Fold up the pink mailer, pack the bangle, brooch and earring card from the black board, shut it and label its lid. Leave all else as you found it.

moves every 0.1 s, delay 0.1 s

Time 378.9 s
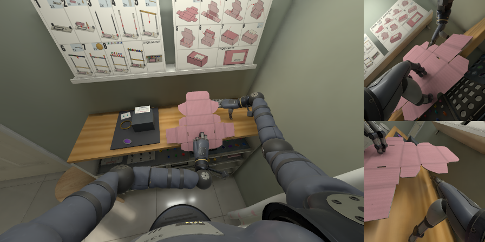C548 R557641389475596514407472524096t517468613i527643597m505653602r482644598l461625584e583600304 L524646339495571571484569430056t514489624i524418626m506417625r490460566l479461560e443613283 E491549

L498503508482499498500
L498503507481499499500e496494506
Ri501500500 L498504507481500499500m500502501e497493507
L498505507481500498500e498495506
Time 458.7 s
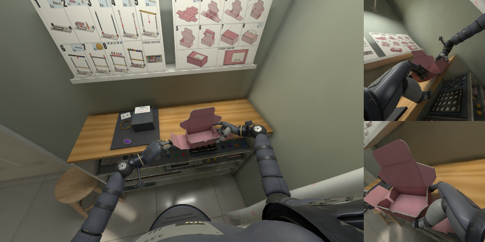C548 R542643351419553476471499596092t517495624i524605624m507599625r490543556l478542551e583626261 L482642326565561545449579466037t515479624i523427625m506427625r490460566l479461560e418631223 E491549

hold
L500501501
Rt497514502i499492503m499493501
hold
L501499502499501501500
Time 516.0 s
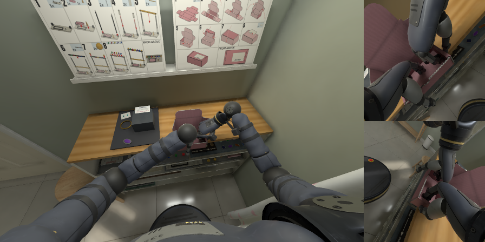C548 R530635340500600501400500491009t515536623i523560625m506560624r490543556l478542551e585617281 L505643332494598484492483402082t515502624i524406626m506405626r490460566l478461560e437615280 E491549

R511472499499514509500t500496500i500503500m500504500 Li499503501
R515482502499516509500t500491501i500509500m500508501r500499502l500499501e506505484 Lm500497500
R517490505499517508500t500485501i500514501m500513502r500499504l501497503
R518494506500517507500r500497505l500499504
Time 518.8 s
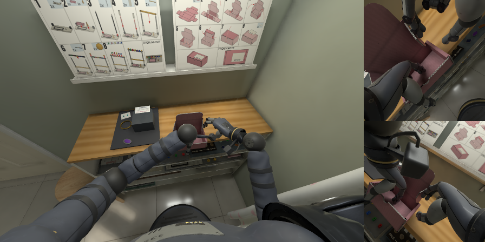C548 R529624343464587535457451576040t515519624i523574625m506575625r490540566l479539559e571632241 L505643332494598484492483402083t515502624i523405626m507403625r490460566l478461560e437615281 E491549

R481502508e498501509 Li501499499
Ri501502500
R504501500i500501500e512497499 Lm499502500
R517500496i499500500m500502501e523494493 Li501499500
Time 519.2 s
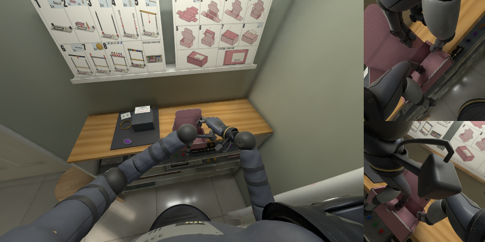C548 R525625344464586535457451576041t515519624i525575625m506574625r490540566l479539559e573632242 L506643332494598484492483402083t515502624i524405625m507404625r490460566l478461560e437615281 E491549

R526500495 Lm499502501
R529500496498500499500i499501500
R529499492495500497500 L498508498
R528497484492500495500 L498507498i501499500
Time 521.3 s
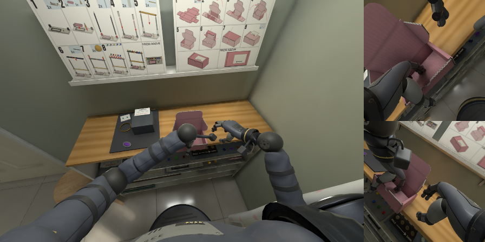C548 R542623336469592526454462581042t515519624i524575625m506576626r490540566l479539559e588625238 L505643332494598482492482402082t515502624i524404625m506405625r490460566l478461560e437615281 E491549

B510500500
Lm501498500 B510500500
Li501499501 B510500500
Li501501501m500497500 B510500500
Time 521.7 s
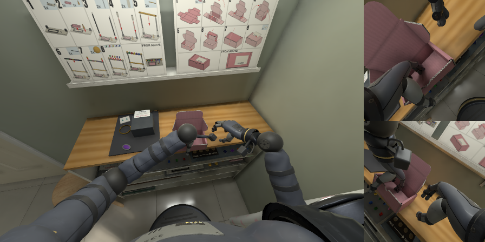C548 R542623336469592526454462581042t515519624i524575625m506576626r490540566l479539559e588625238 L505643332494598482492482402085t515502624i523400624m507405625r490460566l478461560e437615281 E491549

B510500500
Li500503501 B509500500
Li500504501m500497500 B507500500
B506500500
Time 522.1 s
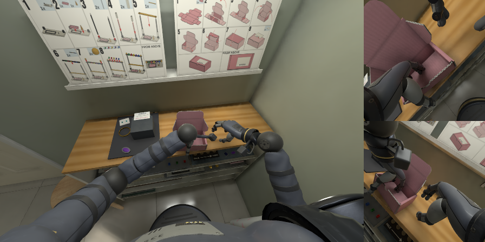C548 R542623336469592526454462581042t515519624i524575625m506576626r490540566l479539559e588625238 L506643332494598483492482402084t515502624i524401625m507405625r490460566l478461560e437615280 E491549

Li500504501 B505500500
B504500500
Li500504501m499496500 B503500500
hold
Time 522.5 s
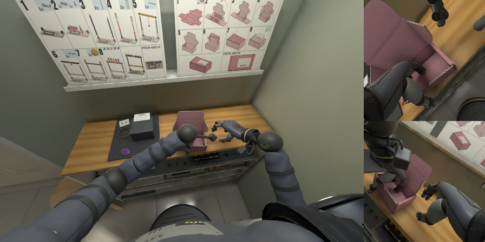C548 R542623336469592526454462581042t515519624i524575625m506576626r490540566l479539559e588625238 L506643332494598483492482402083t515502624i524403625m507405626r490460566l478461560e437615281 E491549

B502500500
Li500503500 B504500500
B506500500
Li500503500m499495499 B507500500
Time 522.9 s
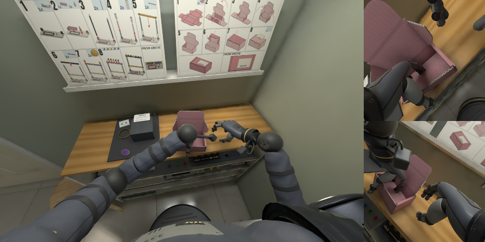C548 R542623336469592526455462581042t515519624i524575625m506576626r490540566l479539559e588625239 L505643332494598483492482402083t515502624i524404625m507405626r490460566l478461560e437615281 E491549

B506500500
hold
Lm498494499
hold
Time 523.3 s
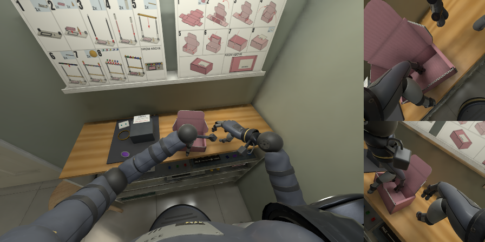C548 R542623336469592526454462581042t515519624i524575625m506576626r490540566l479539559e588625238 L505643332494598483492482402083t515502624i524404625m507405625r490460566l478461560e437615281 E491549

Li500503501
Li500504501
hold
hold
R499495500498504507500 L499487501500501500500
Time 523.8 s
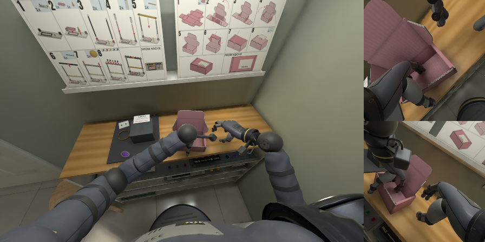C548 R542623336469592526454462581042t515519624i524575625m506576626r490540566l479539559e588625238 L506643332494598483492482402084t515502624i523403625m506404625r490460566l478461560e437615281 E491549

R499490499496508513500 L498473500499503500500i501505501m500495500
R498487497496510516500 L496466499498509500500i501500500m501500500e491481519
R498487496496510516500 L491467494498514501500i500498500m501504501e476473525
R498487497496510516500 L482469487501514499500i500497499e461471520
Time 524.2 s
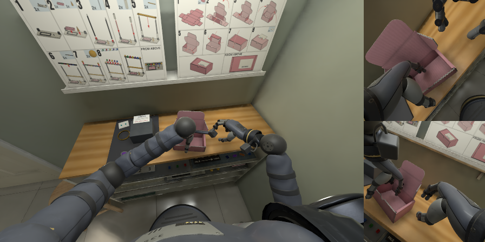C548 R541617334451583526478459589042t515519624i524575625m506576626r490540566l479539559e582628234 L502629330491598484477482404083t515502624i524406626m506402625r490460566l478461560e432608287 E491549

R498488498496509516500 L475472481504512496500e450474510
R498488499496509516500 L466476477507509494500e444485494
R500489500496510515500e488503493 L459480478509507493500i500499500e442495479
R500489501496510515500e496500493 L453485487509506494500
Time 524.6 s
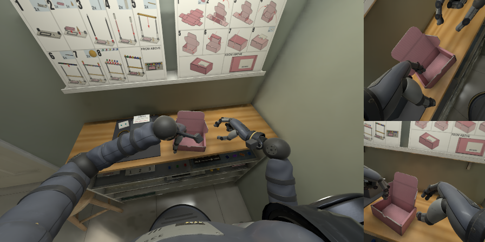C548 R540612334438573529498461592042t515519624i524575625m506576626r490540566l479539559e575630231 L490620322497600494465494406083t515502624i524404625m506404626r490460566l478461560e409601285 E491549

R501490503496510516500e500499493 L450490500509505496500
R502491505496510516500e499499494 L453494515508500497500
R502492506496509516500e499499495 L458497528507495497500
R502493506496509516500e502499495 L462498535507492497500
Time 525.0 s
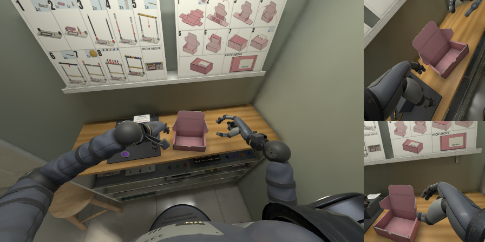C548 R541607337425556536522471593042t515519624i524575625m506576626r490540566l479539559e575630229 L468617330503600508466509406083t515502624i524404625m506404626r490460566l478461560e389597273 E491549

R503493507496510516500e502499496 L466499534506492498500
R503492508496510515500e497501499 L479499522504495499500
R503492509496510515500e496501501
R503493509496510516500e498501501
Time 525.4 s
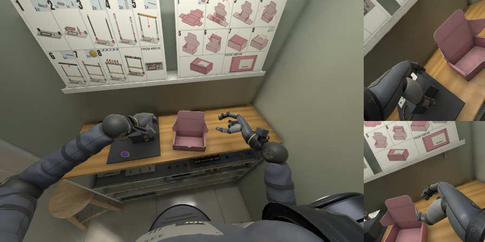C548 R541603340421543543539482590042t515519624i524575625m506576626r490540566l479539559e574630228 L460616338504599513472514405083t515502624i524404625m506404626r490460566l478461560e385595269 E491549

R503493509496510516500e499501502
R503492509496509516500e497501503
R503492509497509515500e496502504 L500500500
R501496505498506509500e497502502
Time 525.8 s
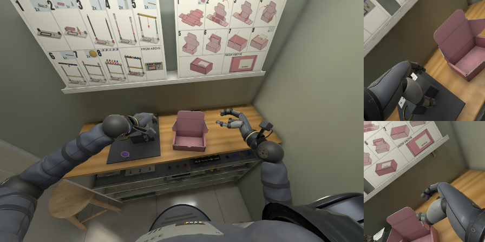C548 R543599345419525554555499583042t515519624i524575625m506576626r490540566l479539559e573630229 L460616338504599513472514405083t515502624i524404625m506404626r490460566l478461560e385595269 E491549

Re498501501
R500500500
hold
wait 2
R500499499 L500500499
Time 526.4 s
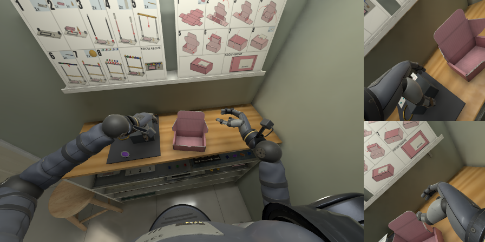C548 R543599345419524554556500583042t515519624i524575625m506576626r490540566l479539559e573630229 L460616338504599513472514405083t515502624i524404625m506404626r490460566l478461560e385595269 E491549

hold
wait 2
Lt500501500i499500500m500501500
Lt500503500i497497500m500514498
Lt500506500i494494500m499540482
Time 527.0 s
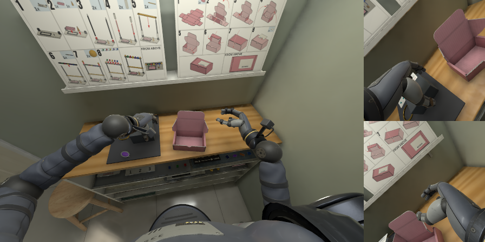C548 R543599344419524554556500583042t515519624i524575625m506576626r490540566l479539559e573630229 L460616338504599513472514405084t515502624i523404625m506404626r490460566l478461560e384595269 E491549

Lt500508499i493492499m500547463
Lt500507498i494494498m500537457
Lt501504499m501516469
hold
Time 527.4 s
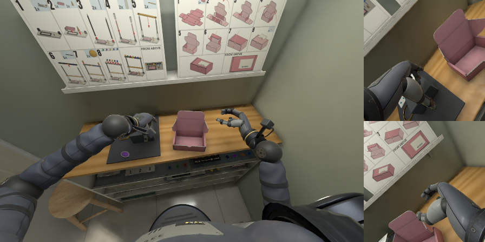C548 R543599344419524554556500583042t515519624i524575625m506576626r490540566l479539559e573630229 L460616338504599513472514405070t515511623i515397625m506456582r490460566l478461560e384595269 E491549

Lm501502493
Lm500500495
hold
L490497504498500499500t500492501i500508500
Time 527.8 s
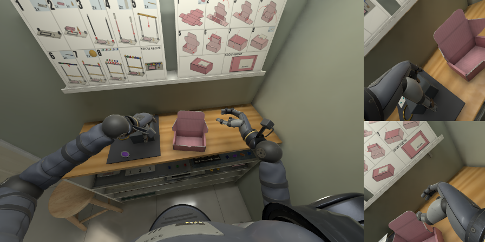C548 R543599345419524554556500583042t515519624i524575625m506576626r490540566l479539559e573630229 L460616338504599513472514405070t515512623i515398625m506457575r490460566l478461560e384595269 E491549

L473491513496501498500t500489501i500511500
L460492520494502497500t500487501i500511500
L455500522493503496500t500489497i500511490
L455507523493503495500t500489491i501513482
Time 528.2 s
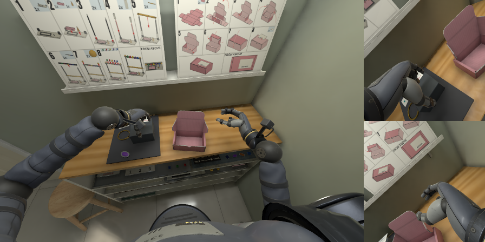C548 R543599345419524554556500583042t515519624i524575625m506576626r490540566l479539559e573630229 L448614344507600506470508405052t516500624i515410625m506456574r490460566l478461560e378589266 E491549

L456512523493502496500t500487483i501511483
L458517521493502496500t500490485i501509490
L459521520494502496500t500488490i501510498
L461525519495502497500t501489496i501505500
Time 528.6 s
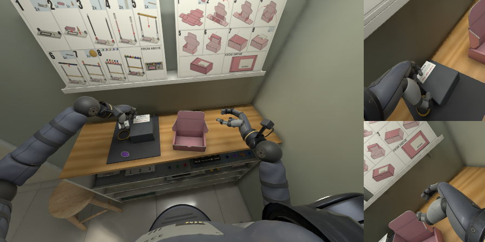C548 R543599344419524554556500583042t515519624i524575625m506576626r490540566l479539559e573630229 L427621354515599494467499406027t516484608i516427607m506456574r490460566l478461560e376586264 E491549

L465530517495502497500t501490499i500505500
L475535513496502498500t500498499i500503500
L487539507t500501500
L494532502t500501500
